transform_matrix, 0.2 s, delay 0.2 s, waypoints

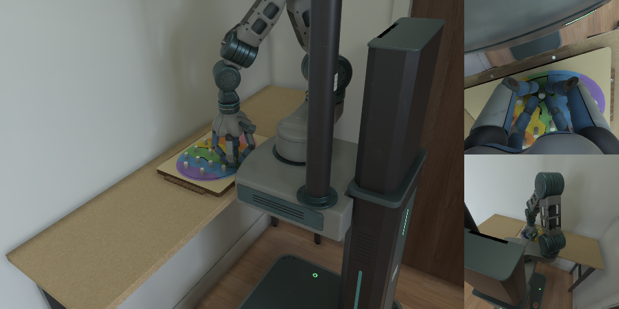R 272 27 839, 0 0 -100, 89 46 0, 24, tips 0 -21 157, 22 0 158, 0 21 158, -21 0 157. Base. Camera -339 800 1454, 53 -67 -52, -81 -58 -8
matrix: -0.464 0.886 0.000 0.272 0.886 0.464 -0.004 0.027 -0.004 -0.002 -1.000 0.839; gripper: 0.024; thumb: 0.000 -0.021 0.157; index: 0.022 0.000 0.158; middle: 0.000 0.021 0.158; ring: -0.021 0.000 0.157
base: 0.000 0.000 0.000

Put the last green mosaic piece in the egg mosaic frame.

matrix: -0.460 0.888 0.002 0.274 0.888 0.460 0.002 0.017 0.001 0.003 -1.000 0.884; gripper: 0.032; thumb: 0.000 -0.027 0.157; index: 0.028 0.000 0.158; middle: 0.000 0.027 0.158; ring: -0.027 0.000 0.157
